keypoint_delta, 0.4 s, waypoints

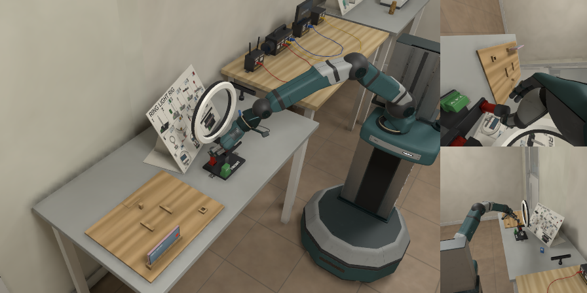R 21 996 1146, -50 79 37, -56 3 -83, 40, tips 15 19 125, 21 74 125, 4 75 126. Base. Camera 1148, 2 65 76, 100 -3 0

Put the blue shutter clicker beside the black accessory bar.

R522456486500501501498502492t500500500i500500500m500500500 B500500500
